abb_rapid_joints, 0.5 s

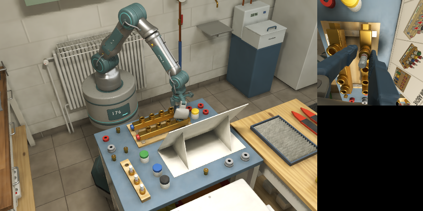R joints -28 33 108 -1 39 135, 491 246 951, 0 -1 -100, 96 -28 0, 34. Torso joints 226. Base. Camera 1512 -313 1973, -72 31 -63, 43 90 -5
MoveAbsJ [-28.3,33.4,108.1,-0.6,38.9,134.8], vmax, fine, tool0;
g_MoveTo 33.8;
Set_torso [226.1];
Set_base [0.0,0.0,0.0];

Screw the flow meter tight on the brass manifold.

MoveAbsJ [-29.9,33.6,107.4,-0.4,39.1,68.6], vmax, fine, tool0;
Set_base [0.1,0.0,0.0];
